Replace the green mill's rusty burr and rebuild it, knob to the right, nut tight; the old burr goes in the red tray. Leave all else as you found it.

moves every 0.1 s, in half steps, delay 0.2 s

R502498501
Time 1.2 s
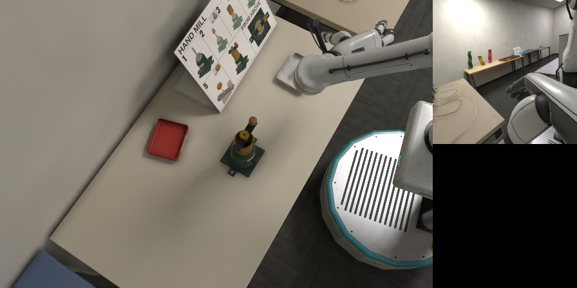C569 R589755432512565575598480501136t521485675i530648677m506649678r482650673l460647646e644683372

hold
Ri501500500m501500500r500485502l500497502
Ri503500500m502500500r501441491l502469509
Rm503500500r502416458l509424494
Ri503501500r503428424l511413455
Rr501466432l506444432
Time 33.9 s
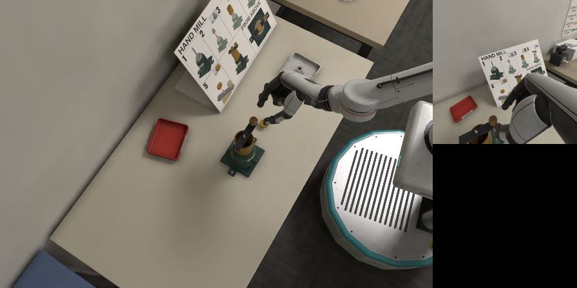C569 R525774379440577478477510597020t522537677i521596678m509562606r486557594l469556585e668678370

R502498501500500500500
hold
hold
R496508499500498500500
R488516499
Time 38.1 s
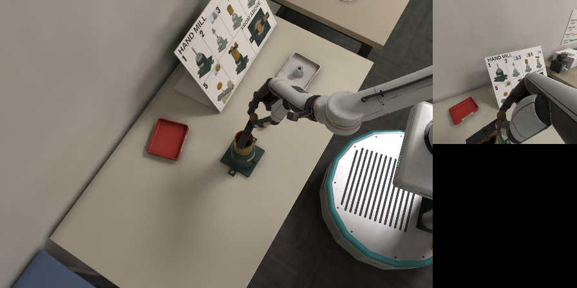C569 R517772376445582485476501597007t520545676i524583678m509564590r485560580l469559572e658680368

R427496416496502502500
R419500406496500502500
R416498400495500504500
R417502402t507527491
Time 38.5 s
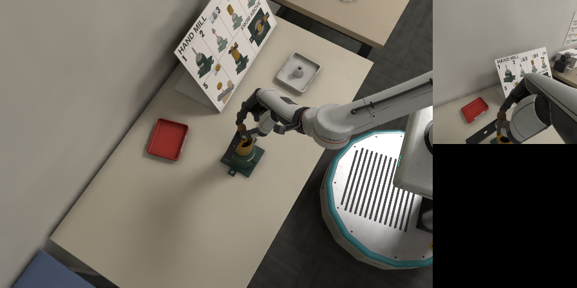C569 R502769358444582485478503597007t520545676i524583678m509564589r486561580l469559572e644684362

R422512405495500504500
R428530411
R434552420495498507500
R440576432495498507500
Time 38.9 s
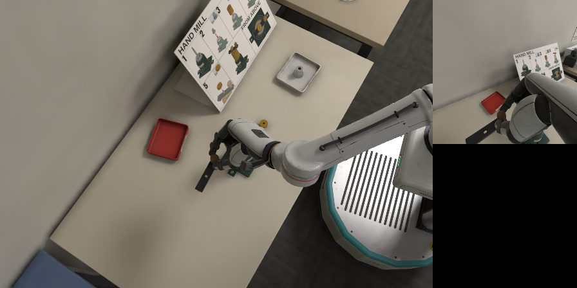C569 R484773337444581484479505598007t521545676i524583678m509564589r486561580l469559572e625694352

R454594447
R467604463
R480608476498500503500
R490612486
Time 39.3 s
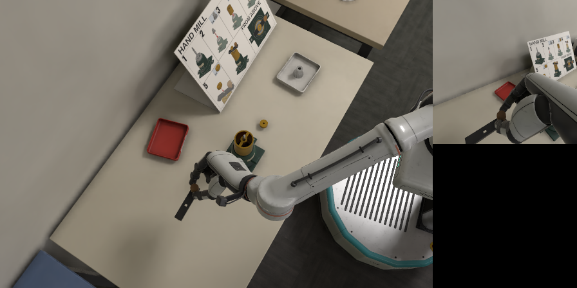C569 R473793324442580482478506597007t522545676i524583678m509564589r486561580l469559572e612708344

R496602495
R502588501t507527491
R503566502
R505542503
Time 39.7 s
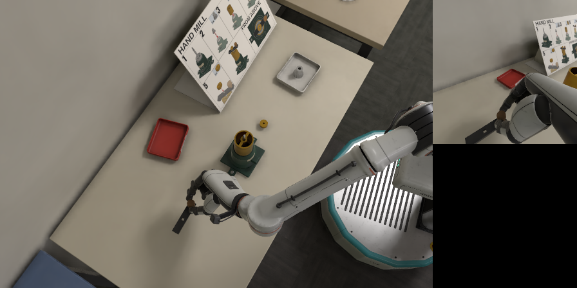C569 R471815322442579482479506598007t522545676i524583678m509564589r486561580l469559572e605719340

R503522502
R502514504
R503510502
R503504502497500501500
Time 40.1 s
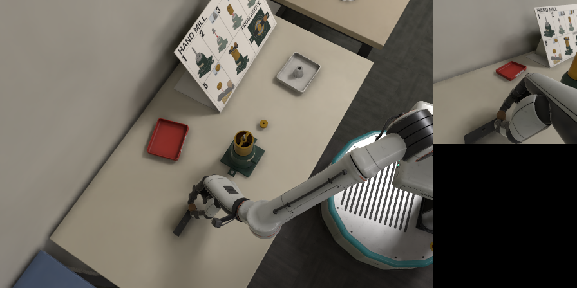C569 R472822322441579482478506597007t523545677i524583678m509564589r486561580l469559572e603722339

hold
R502496501
hold
Rt503514496i501487496
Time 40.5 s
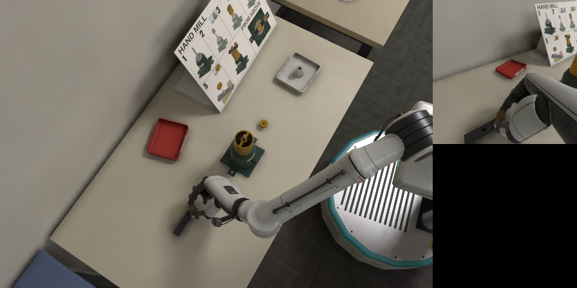C569 R471824322441579481478507597007t524545677i524583678m509564589r486561580l469559572e603722339

Rt501500500i500499500
Rt500499500i500501500
Rt500498500i500501500
R502496501t500499500i500502500
Rt500498500i500502500
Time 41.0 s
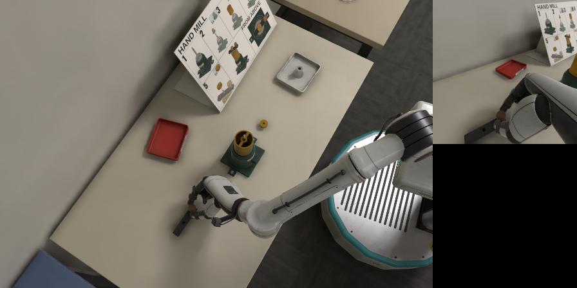C569 R471823322441579481479507597011t523542677i524585679m509564589r486561580l469559572e603722339

Rt499495500i498508499m500498504r500499502l501498504
Rt499496500i498507499m500496506r500497509l500498504
Rt499499500m500500508r500499507l501497509
Rt499503500i499501500m500500505r500499504l500499505
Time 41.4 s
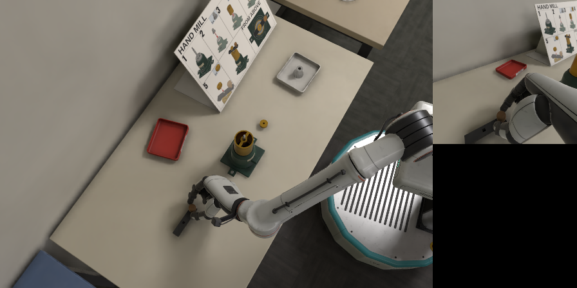C569 R471823322441579481479507597017t523538677i523592678m509561594r486558585l469557576e603722339

Rm500500504r500500503
R503488502t499495500i499506500m500500503r500500503l500500502
R503470502t499488500i499511500m500500503r500500503
R503442502t499483500i499516500m500500503r500500503l501500502
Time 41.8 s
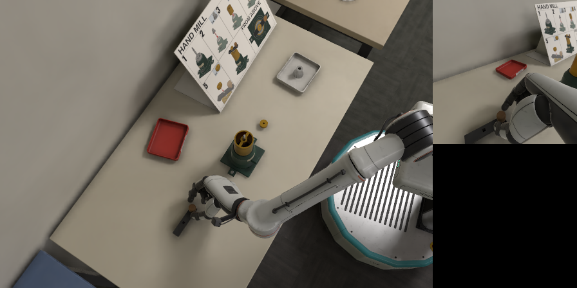C569 R471822322441579481479507597019t522538677i522596678m509561599r486558589l469556581e603722339

R504416501t500484500i500516500m499500503r500500503l501500502
R507396505m499500503l501500502
R512386511503498499500m500501504r500499502
R520380521l501499501
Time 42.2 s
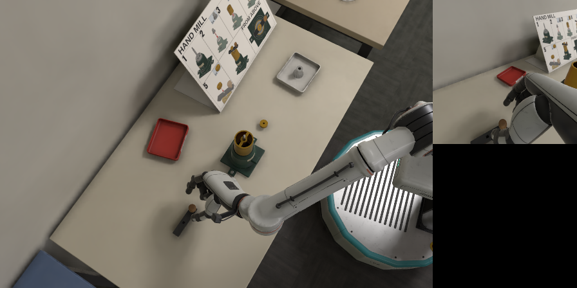C569 R472807323441579481478507597045t521521677i521613678m509561603r486558592l469556583e608714341

R531384533
R544398550503498499500
R559412565504494498500
R575436581504494498500
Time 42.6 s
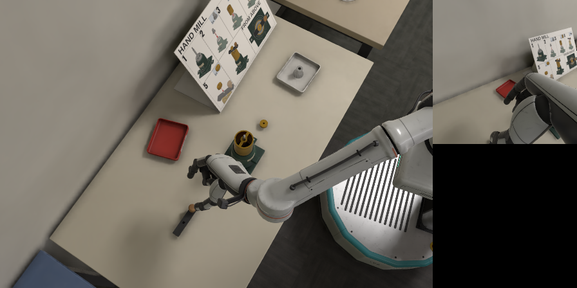C569 R478783329441579482477505597048t521519677i522614678m509562606r486557594l470555584e618701348

R583464591504494498500
R588486597506494499500
R592494600506492499500
R586508593505494496500
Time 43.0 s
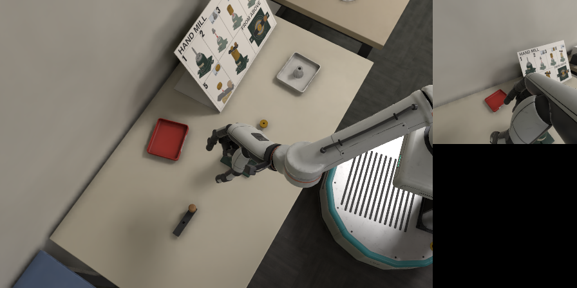C569 R495774348443580481471502596048t521519677i522614678m509562606r486557594l470555584e637687359

R579526586505494496500
R557548561
R527564528
R507568507
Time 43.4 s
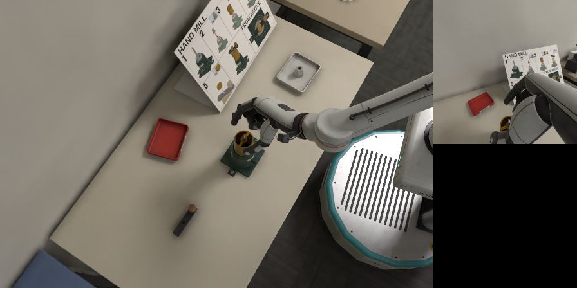C569 R512781366444581480467500594048t521519677i522614678m509562606r486557594l470555584e651681366

R500554500
R500540500
R502532501
R503524499
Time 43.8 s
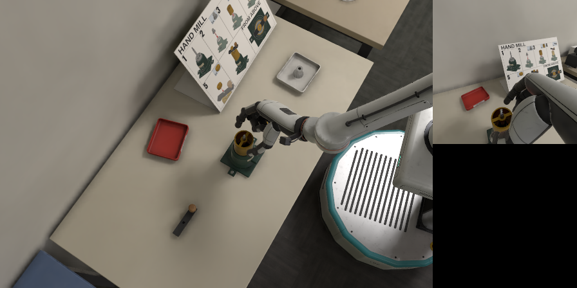C569 R511792366445581481467500594048t521519677i522614678m509562606r486557594l470555584e645683365

hold
hold
hold
Rt500506500i500495500
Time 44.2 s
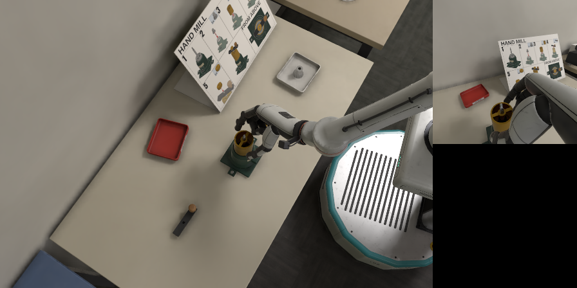C569 R511794366445581481467500595048t521519677i522614678m509562606r486557594l470555584e644683364

hold
Rt500506500i500495500
Rt500505500i500495500
Rt500504500i500495500
Rt500504500i500495500
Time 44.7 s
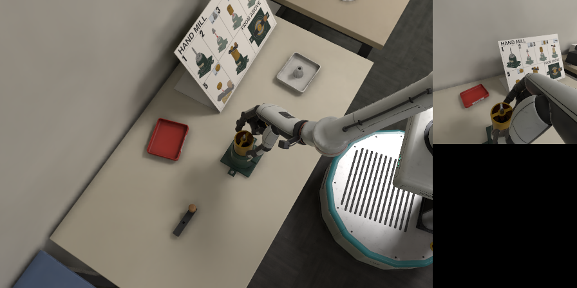C569 R511794366445581481467500595039t521525677i522609678m509562606r486557594l470555584e644683364

Rt500505500i500495500
Rt500506500i500499500
Rt500505499i500495499m500500499
Rt501513497i501487497m500500496r500500497l500501497
Rt501521495i502478495m500499495r500500496l501500496
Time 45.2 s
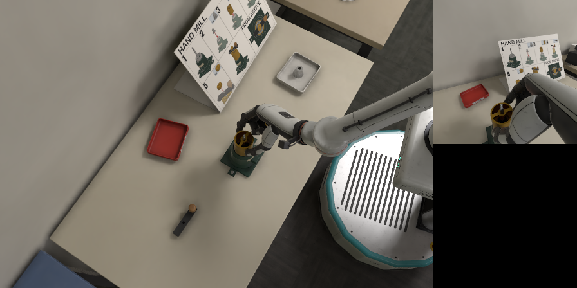C569 R511794366445581481467500595032t521530677i521604678m509562605r486557594l470555584e644683364

Rt502522495i503477495m500500495r500500496l501501496
R503498502t502523495m500500495r500500496l501501496
Rm500500495r500500496
Rm500500496r500501496l500501497
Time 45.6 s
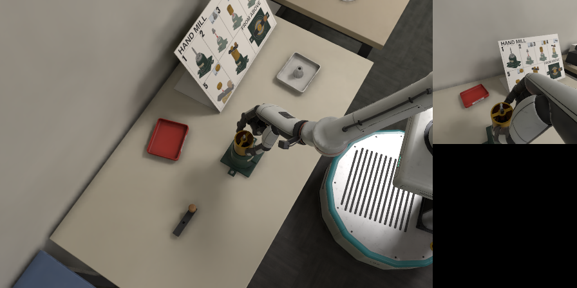C569 R511795366445581481467500595030t522531677i522603678m509562599r486557589l470556580e643683364

Rm500500496r500501496l500501497
Rm500500496r500501496l500501497
R502490501
R502474501m500501496r499501496l500501497
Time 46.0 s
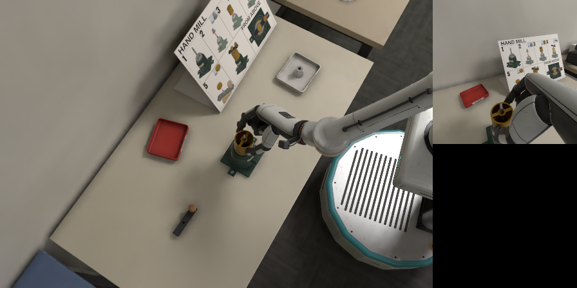C569 R512795366445581481467500595030t522531677i522603678m509562594r486558584l470558576e643683364

R502458501
R503450502
R503448502m500501499r500502499l500501499
R503446502
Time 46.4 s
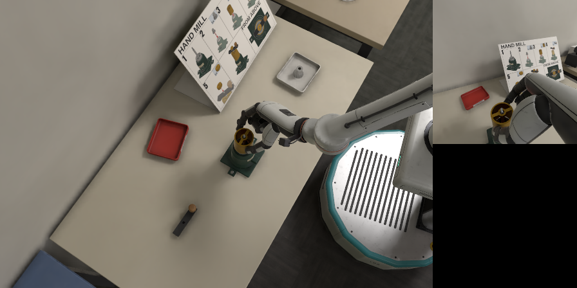C569 R511788366445581481467500595031t521531677i522603678m509563590r486559580l469559573e647682365

R503448502
R503448502
R503448502
R502448501
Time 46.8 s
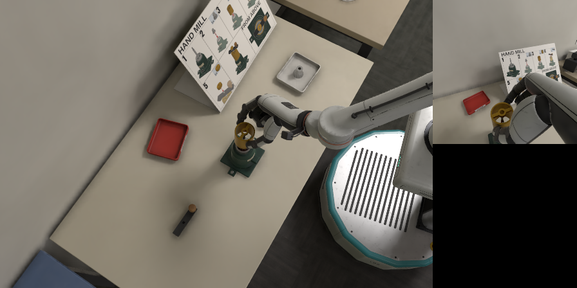C569 R512777366445581481467500595031t521531677i522603678m509564589r486560580l469560572e653681366

R496450488
R485458465500504500500
R469470435500510500500
R457486407500514500500
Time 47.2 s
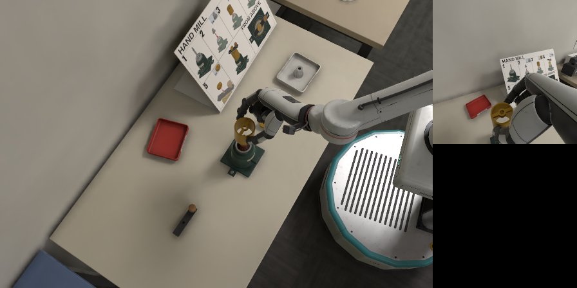C569 R510767363445581481469500595031t521531677i522603678m509564589r486560580l469560572e654680366

R453506392500516500500
R453524392499516502500
R459550408499512502500
R469576432499508502500
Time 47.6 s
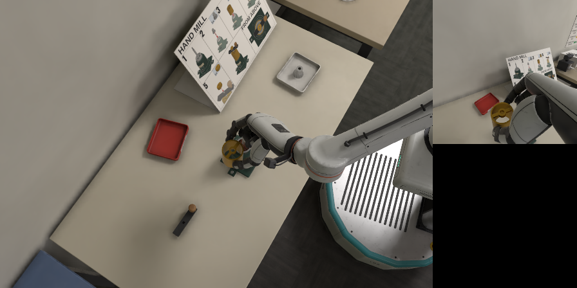C569 R500769341444582489480500598031t521531677i522603678m509564589r486560580l469560572e638687355

R479598454499506502500
R488606472
R494606484499500502500
R498606492499500502500
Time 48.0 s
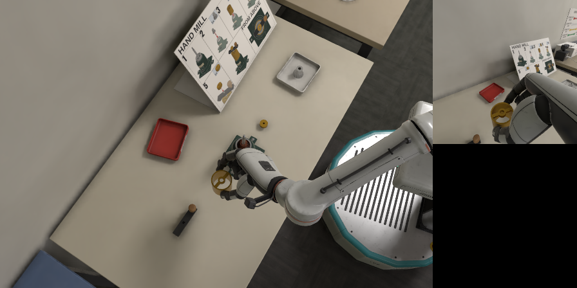C569 R494789330443582492486500599031t521531677i522603678m509564589r486560580l469560572e624697346

R501596496499500502500
R503580499
R503552502
R505534503
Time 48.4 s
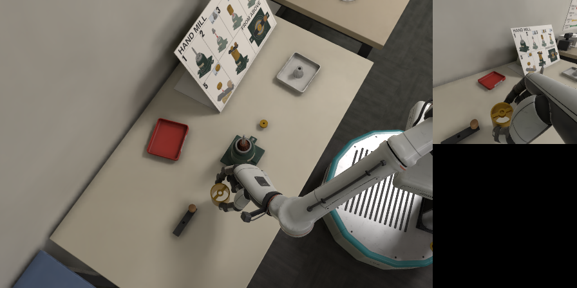C569 R493810328442581493487500599031t521531677i522603678m509564589r486560580l469560572e617705341

R503518502
R504512501
R502508501t504523495i502478495r499501499
hold
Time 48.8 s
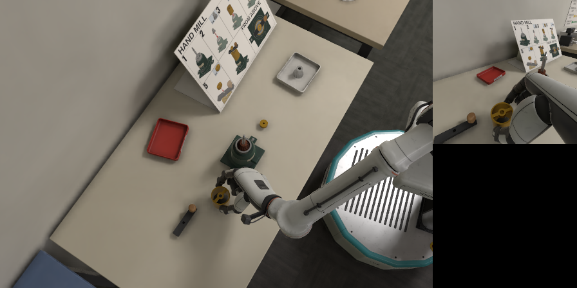C569 R493817328442581492486500599031t521531677i522603678m509564589r486560580l469560572e615707340

hold
hold
Rt501512498i501489498
Rt499500500i501500500
R504496501t500499500i500501500
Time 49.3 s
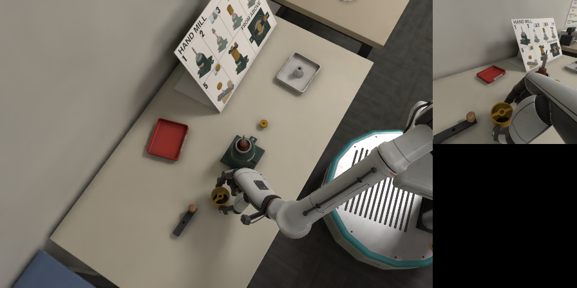C569 R493817328442581492486500599032t522530677i521603678m509564589r485561579l469560572e614708340

Rt500499500i500502500
Rt500498500i500502500
R502494501t500498500i500502500
R502486501t500493500i500505500m500499506r500498505l501497503
R502476501t500495500i500504500m500498510l500498504
